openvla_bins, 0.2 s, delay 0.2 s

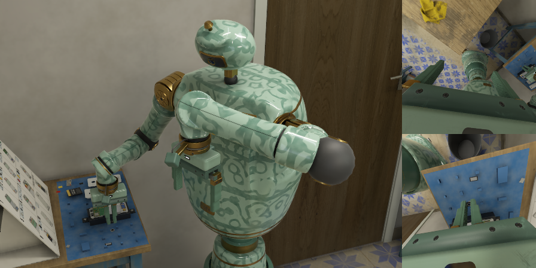R -297 283 1668, 1 89 45, -94 15 -29, 9. L -11 137 1138, 1 89 46, -69 -33 64, 110. Base. Camera 1074, -1 -89 -45

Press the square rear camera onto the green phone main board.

109 119 151 128 129 128 19 128 128 128 128 128 128 255 128 128 128
